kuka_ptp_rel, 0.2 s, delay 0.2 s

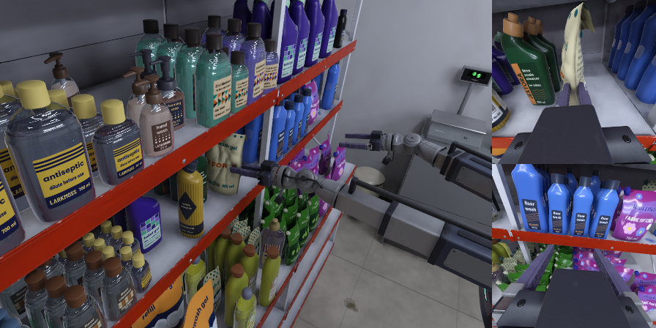R joints 24 5 15 60 -30 -64, 665 -334 86, 97 3 -24, 3 -100 0, 80. L joints -6 104 109 -43 -13 43, 895 114 104, 98 5 -17, 5 -100 0, 16. Torso joints 791. Camera 434 888 701, 40 -74 -54, -86 -51 6

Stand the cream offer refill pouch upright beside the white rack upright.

L: PTP_REL {A1 -3.24, A2 4.2, A3 4.2, A4 -7.27, A5 -9.02, A6 8.42}
L: GRIP(13.5)
